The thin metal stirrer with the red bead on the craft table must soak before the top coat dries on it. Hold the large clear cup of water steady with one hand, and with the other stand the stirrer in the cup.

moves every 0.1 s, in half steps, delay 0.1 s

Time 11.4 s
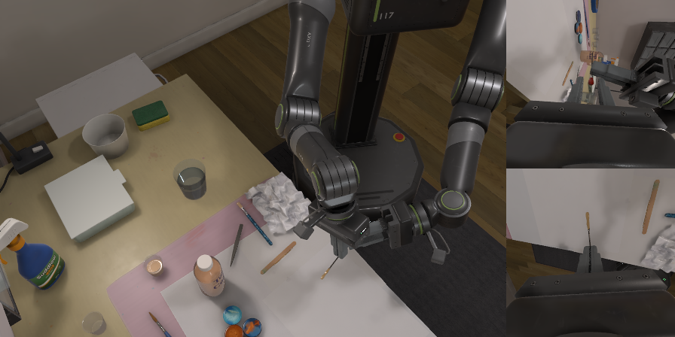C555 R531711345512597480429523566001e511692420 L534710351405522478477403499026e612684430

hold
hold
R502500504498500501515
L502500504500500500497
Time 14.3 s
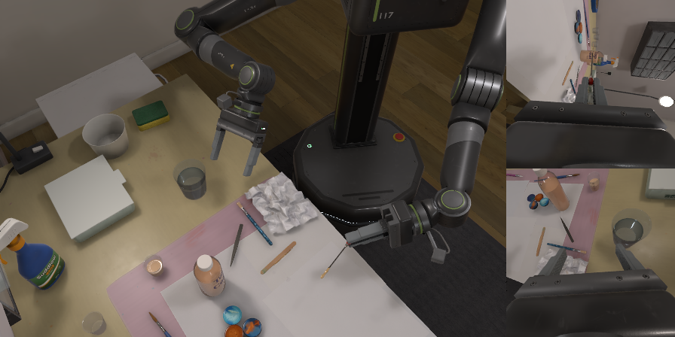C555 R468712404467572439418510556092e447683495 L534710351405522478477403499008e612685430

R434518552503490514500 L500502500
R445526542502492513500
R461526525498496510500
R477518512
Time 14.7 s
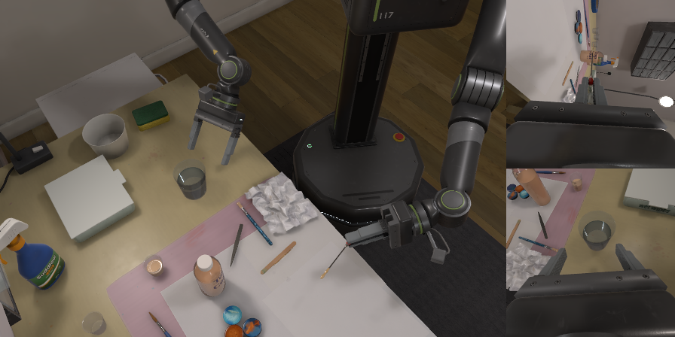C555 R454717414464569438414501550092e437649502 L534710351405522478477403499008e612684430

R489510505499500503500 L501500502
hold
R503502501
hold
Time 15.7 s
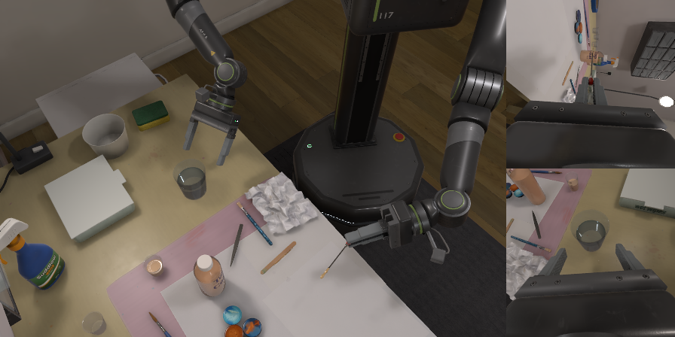C555 R452719414463568437414500550092e437650504 L534710351405522478477403499008e612684430

hold
hold
R496504493500500500496
R488508481
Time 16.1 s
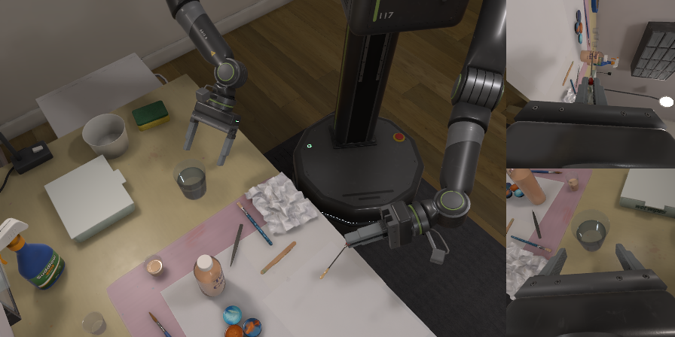C555 R452719414463568437414500550092e437650504 L534710351405522478477403499008e612684430

R479518468
R472526458
R470534455498500501496
R475538461
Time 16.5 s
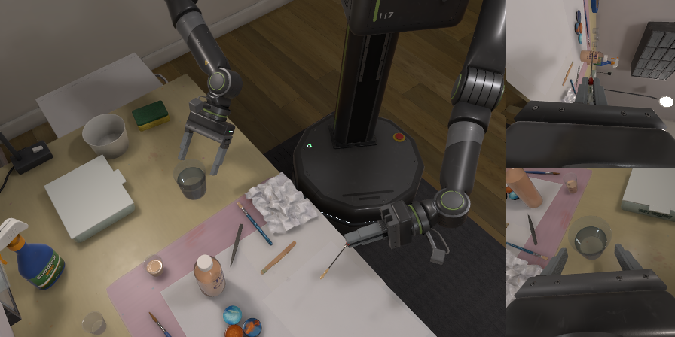C555 R447722408463568437414500550088e439661504 L534710351405522478477403499008e612684430

R485532472
R493520481
R496510493
hold
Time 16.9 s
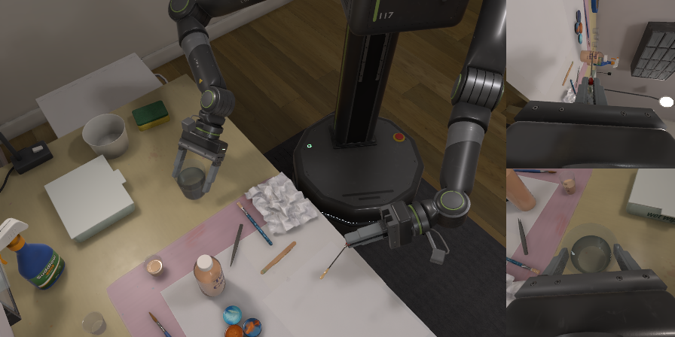C555 R443729400463568437414500550084e444676503 L534710351405522478477403499008e612684430

R501500502500500500497
R503500501500500500496
hold
R503500501500500500496
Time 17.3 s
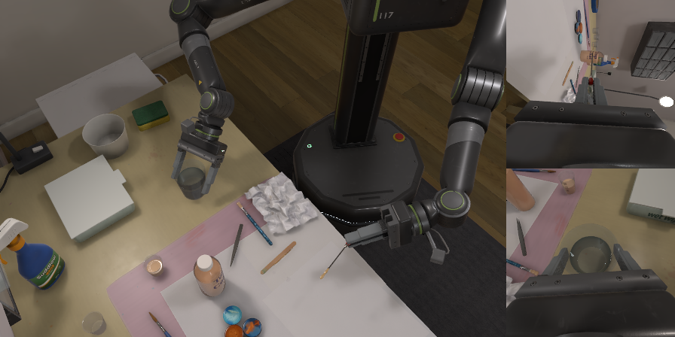C555 R443729400463568437414500550082e444676503 L534710351405522478477403499008e612684430

R501500502500500500496
R501500502500500500496
R501500502500500500496
hold
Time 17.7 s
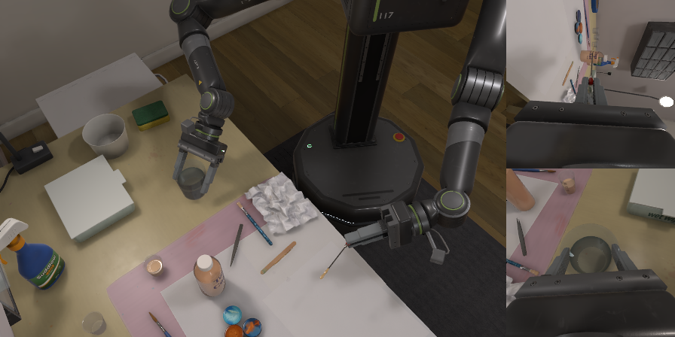C555 R443729400463568437414500550076e444676503 L534710351405522478477403499008e612684430

L503500501
hold
hold
hold
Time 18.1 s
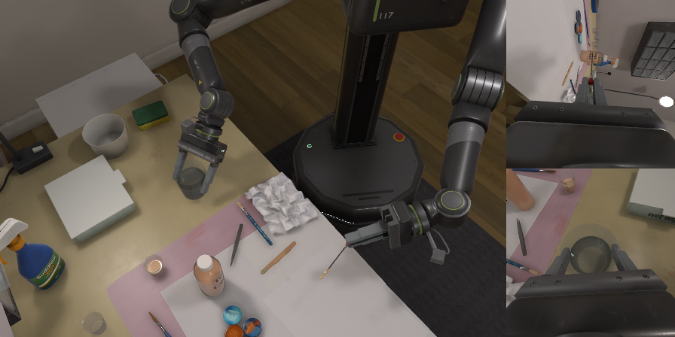C555 R443729400463568437414500550076e444676503 L534710351405522478477403499008e612684430

hold
hold
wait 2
R502490504 L501494502507500501500
R504478503 L499486503513498500500
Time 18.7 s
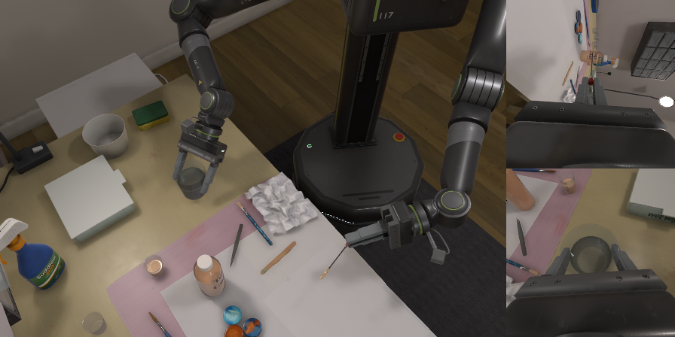C555 R443729400463568437414500550076e444676503 L534710351405522478477403498008e612684430

R510466497498496501500 L500478504521496498500
R518458491498494501500 L501474506529494499500
R528462485500490500500 L501470506531492500500
R537472481500486500500 L500470504533492499500
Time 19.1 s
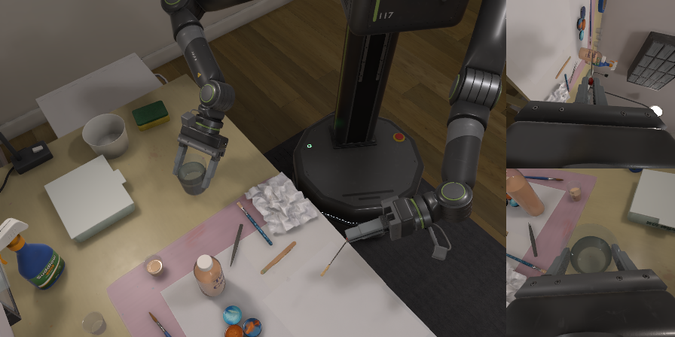C555 R446722399465568435412500547076e441668501 L534705352406527479477405480008e612685431

R547484474500482500500 L502470504532494497500
R557494466500480500500 L502470504530492498500
R568500463500476500500 L505472504530490498500
R577500458498472501500 L505472504530490498500
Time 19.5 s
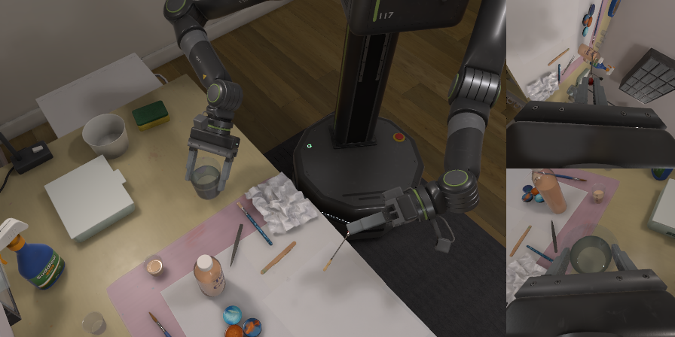C555 R457719392475568432406500534076e442672497 L534698352408533481478413456008e611685431

R582498454498470501500 L505470504530490498500
R585498452500468500500 L506472504530488498500
R588500453500468500500 L508474503529486499500
R590500452499468498500 L508474503529486499500
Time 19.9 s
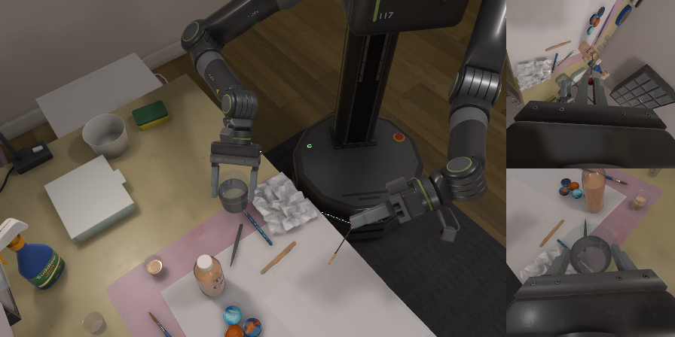C555 R475719382491568427401500511076e451689490 L535692352410540481481426435008e611683430

R588498453499468498500 L510476502528484497500
R586498453500466500500 L510476502528484497500
R588500453498466501500 L511480503528484497500
R588500453498468501500 L510482502528484497500
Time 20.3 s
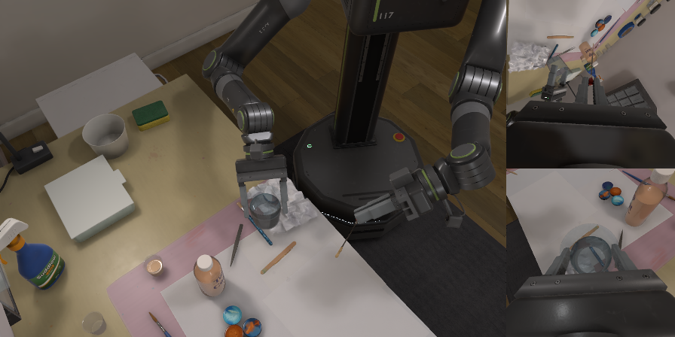C555 R494719371510568428401500486076e464703478 L537686352413545480489443419008e610682429

R588498453500468500500 L510484502528484497500
R586498453500468500500 L511484503528484497500
R582500458500470500500 L511488503528486497500
R577498461500472500500 L509490504528486497500
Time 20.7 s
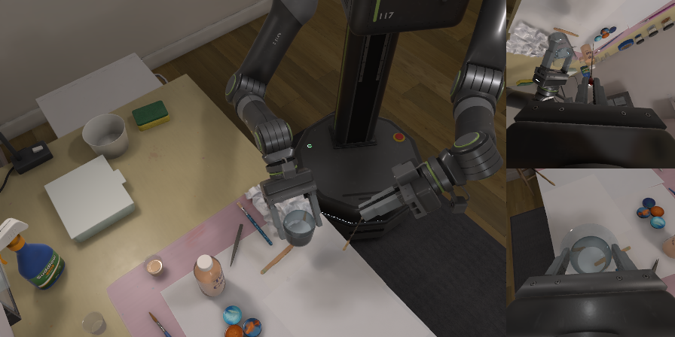C555 R514719360528568432407500462076e479711464 L538683352417552480499462408008e610680428

R568498465500474500500 L507492505530486498500
R559500470498478501500 L507496505530488498500
R549508477498482501500 L507496505529488499500
R540514482500486500500 L508498507527488500500
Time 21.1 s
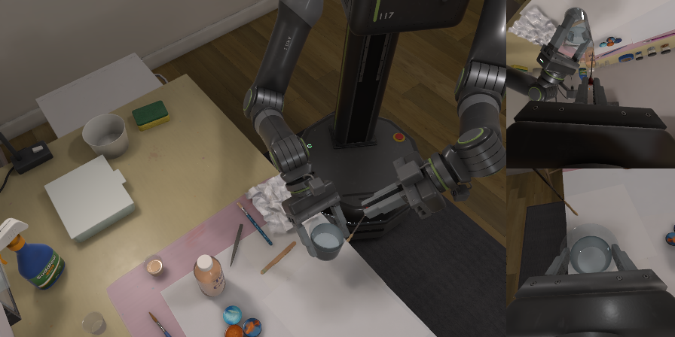C555 R528719352540568438416500446076e491712452 L540681353420557484508484402008e610676426

R528522488500490500500 L505498506522490500500
R516528492500494500500 L505498504517494498500
R510532497 L502500504509496500500
R504528500
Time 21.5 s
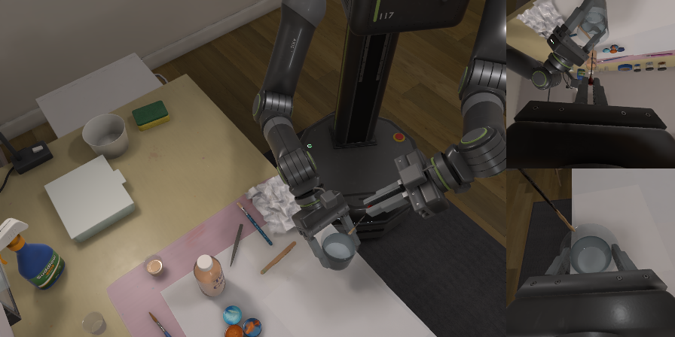C555 R533725349544568442420500440076e497713449 L541681353421560488515500401008e611673424

R501522502 L502500504500500500500
R499514503
hold
hold
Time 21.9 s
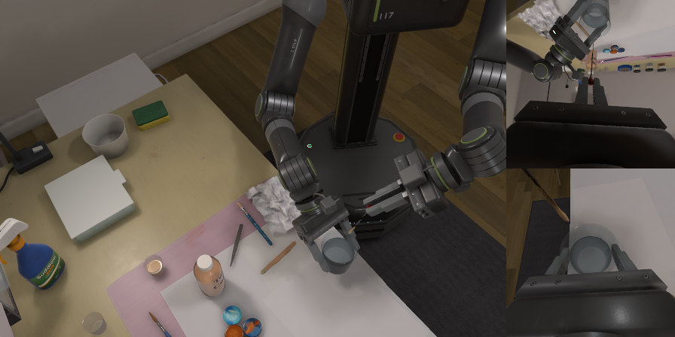C555 R533729349544568441420500440076e498714450 L541681354421560488515500401008e611673424

L501510502
L498522501
L496542502
L495560503
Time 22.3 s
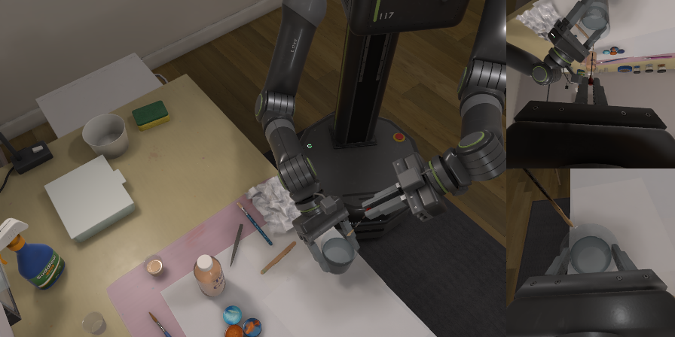C555 R533729349544568441420500440076e498714450 L540684353421560488515500401008e611673424

L494574501
L491580500
L491580500
L494574501
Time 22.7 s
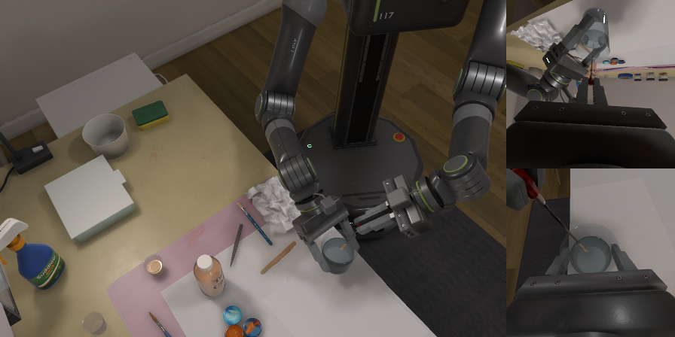C555 R533729349544568442420500440076e498714450 L538701353421560488515500401008e610677427

L497558499
L498542501
L501528502
L502520504500500500511
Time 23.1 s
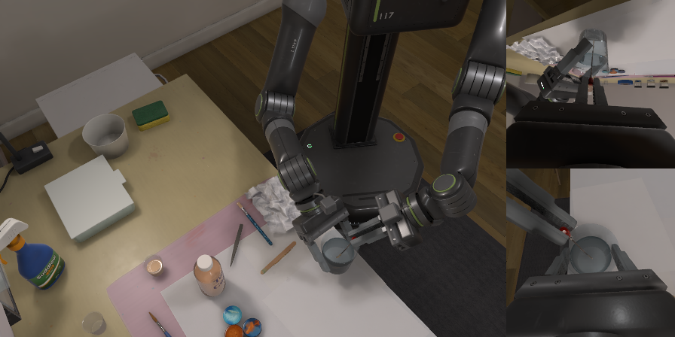C555 R533729349544568442420500440076e498714450 L537713353421560488515500401008e609676427

hold
hold
hold
hold
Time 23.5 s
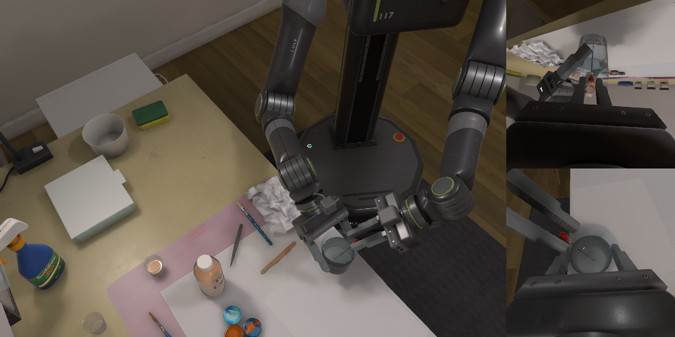C555 R533729349544568441420500440076e498714450 L537714353421560488515500401019e609676426

L501500502
hold
hold
hold
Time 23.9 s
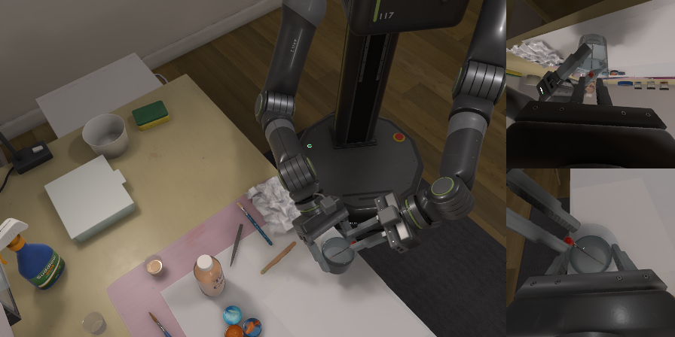C555 R533729349544568442420500440076e498714450 L537714353421560488515500401019e609676426

L506492504
L513482504
R502492504 L527470504
R500480504 L541460506
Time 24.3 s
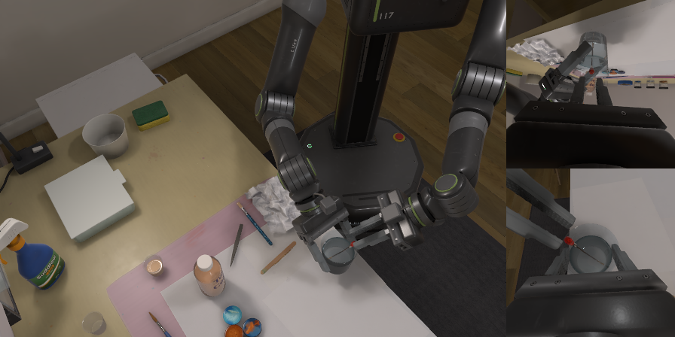C555 R533729349544568442420500440076e498714450 L539712353421560488515500401019e610678427

R494466505498502501500 L557458511
R487458509498506501500 L565460514
R477462516500510500500 L565464512
R466472522500512500500 L556470509
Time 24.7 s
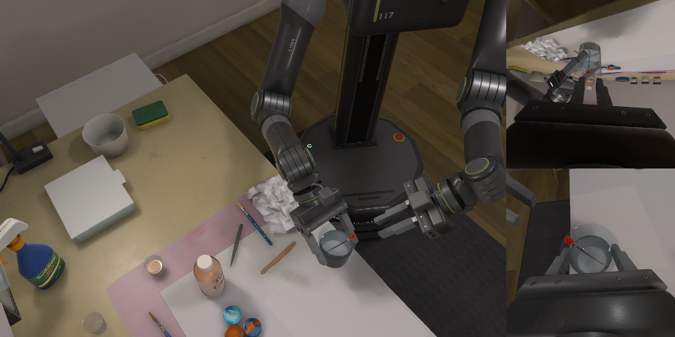C555 R531721351542568440418500443076e496713450 L552702355421560488515500401019e616686430

R456486527500516500500 L540480509
R447496532500520500500 L523488506
R434500538499524498500 L511494503
R425500543500528500500
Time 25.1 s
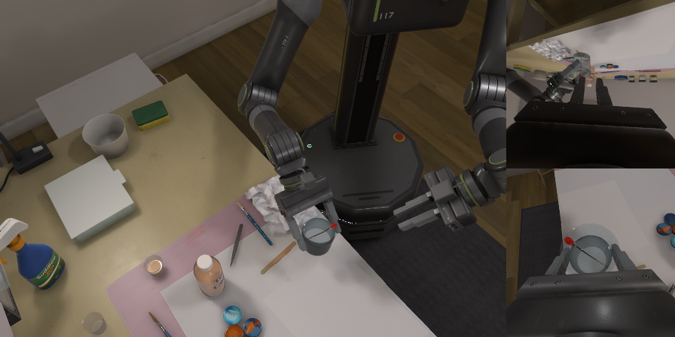C555 R520719357533568435411500455076e487712456 L559698356421560488515500401019e621689430

R421500547500530500500
R417500549500532500500
R416500550498532501500
R416500552498532501500
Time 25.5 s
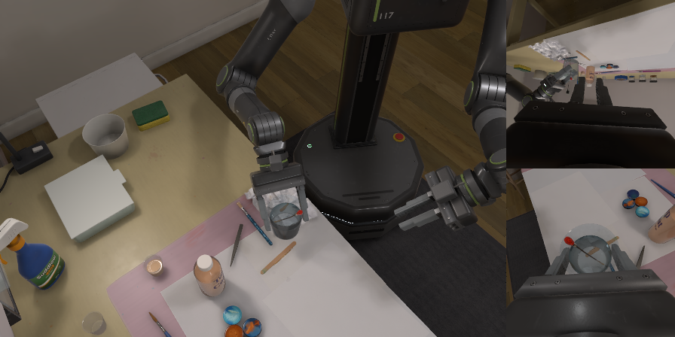C555 R501719367517568429403500477076e473709469 L559698356421560488515500401019e621689430

R416500552500532500500
R414500551500532500500
R416500550500532500500
R416500552500534500500
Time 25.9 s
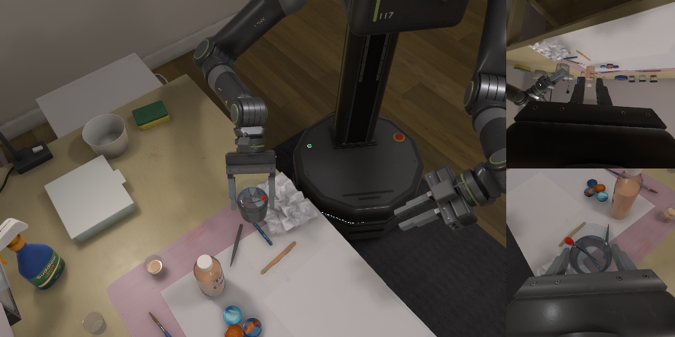C555 R482719378499568427400500501076e458698483 L559698356421560488515500401019e621689430

R415500553500534500500
R416500552500532500500
R420500550500530500500
R425500547500530500500
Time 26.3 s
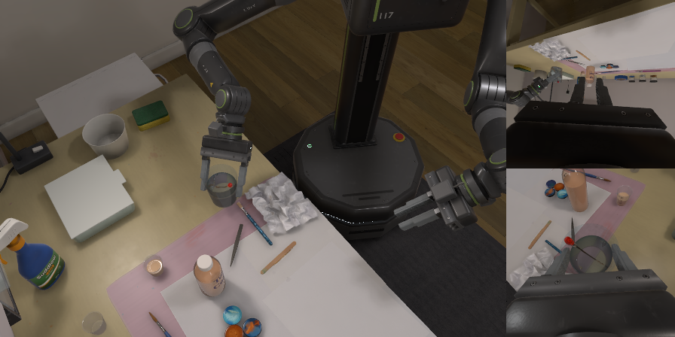C555 R463719389481568429403501526076e446682494 L559698356421560488515500401019e621689430

R433500541501526502500
R442500536501522502500
R455506530498518501500
R465516525498514501500
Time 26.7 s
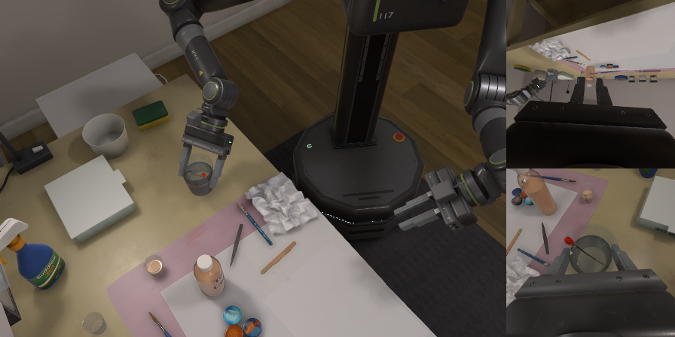C555 R448719397468568434410500543076e440666499 L559698356421560488515500401019e621689430

R473524518500512500500
R484530513500508500500
R494532505
R499530503
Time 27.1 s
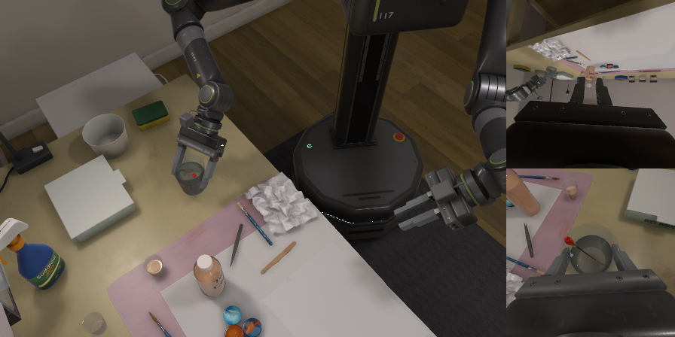C555 R443725400463568436413500550076e441668502 L559698356421560488515500401019e621689430

R501522502
R501514502500500500516
hold
hold
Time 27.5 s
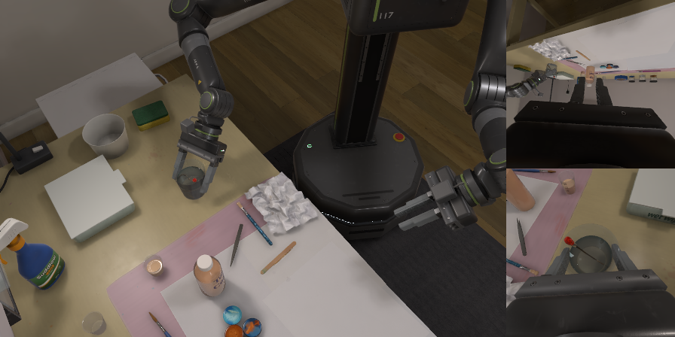C555 R443729400463568437413500550076e444675503 L559698356421560488515500401019e621689430

hold
hold
hold
hold
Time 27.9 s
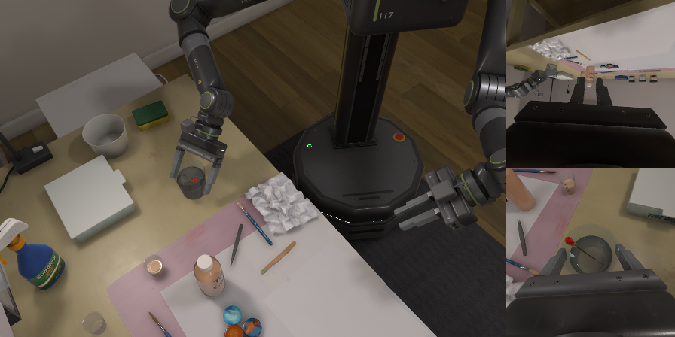C555 R443729400463568436413500550092e444675503 L559698356421560488515500401019e621689430

R501502502
hold
hold
hold
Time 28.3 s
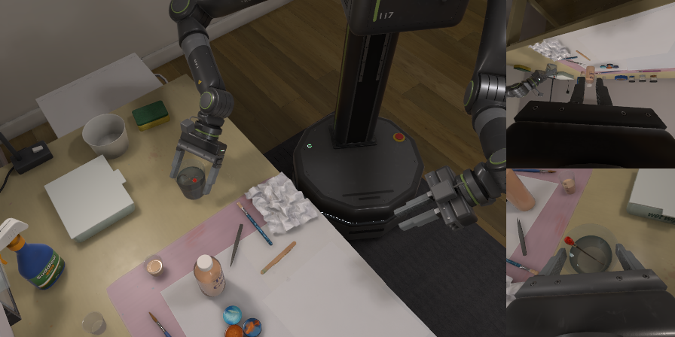C555 R443729400463568436413500550092e444675503 L559698356421560488515500401019e621689430

R507496510
R512488519
R521478532 L504500503
R527470544
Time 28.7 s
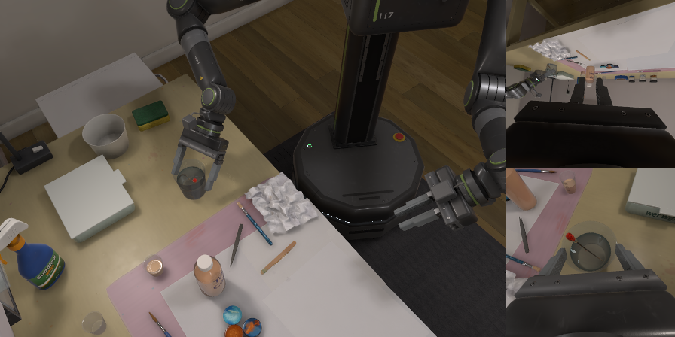C555 R445727403463568436413500550092e443673504 L559698356421560488515500401019e621689430

R531466552
R530466550
R523476536
R515488521
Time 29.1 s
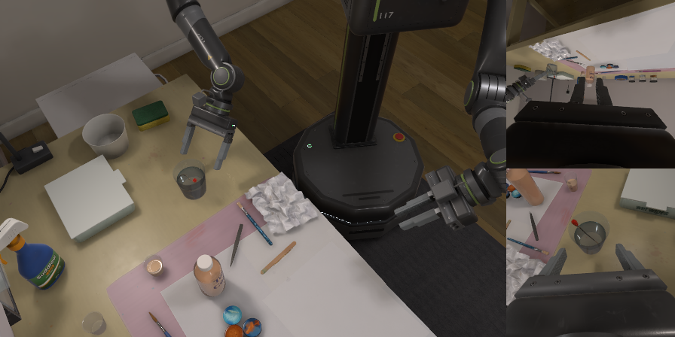C555 R451720414464568436413500550092e438654505 L559698356421560488515500401019e621689430

R510496511
hold
hold
hold
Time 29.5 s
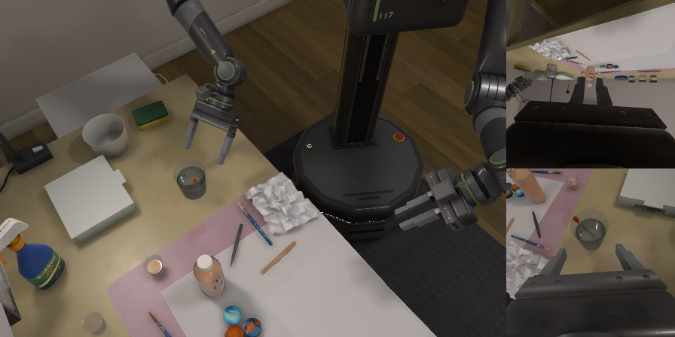C555 R452719415463568436413500550092e437647504 L559698356421560488515500401019e621689430

hold
hold
R502504499
hold
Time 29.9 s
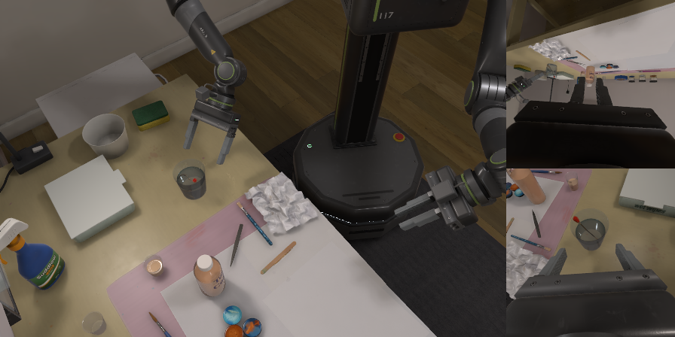C555 R452719415463568436413500550092e437647504 L559698356421560488515500401019e621689430

hold
hold
hold
hold
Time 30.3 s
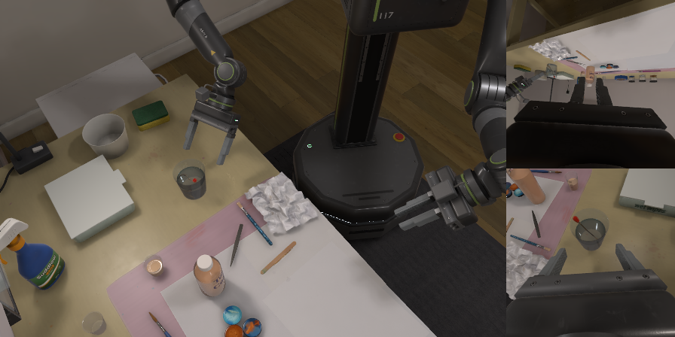C555 R452719415463568437413500550092e437649504 L559698356421560488515500401019e621689430

hold
hold
hold
hold
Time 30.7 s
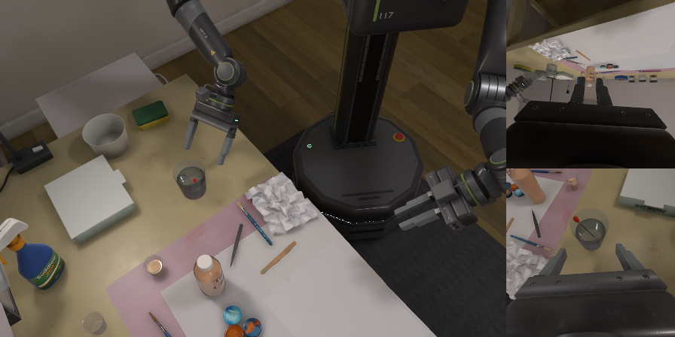C555 R452719415463568436413500550092e437648504 L559698356421560488515500401019e621689430

hold
hold
hold
hold
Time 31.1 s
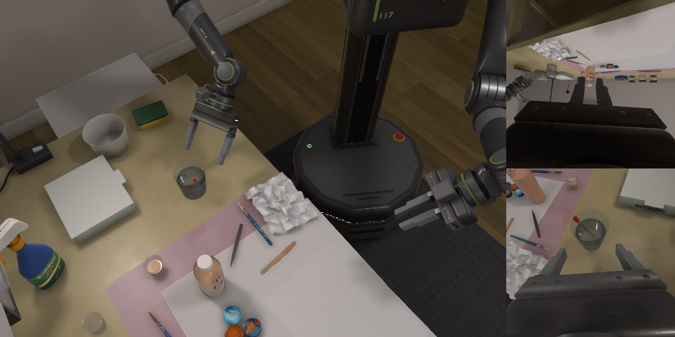C555 R452719415463568436413500550092e437648504 L559698356421560488515500401019e621689430

hold
hold
hold
hold
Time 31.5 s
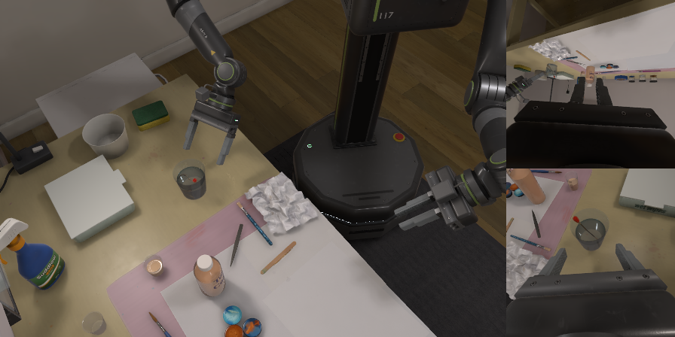C555 R452719415463568436413500550092e437648504 L559698356421560488515500401019e621689430

done
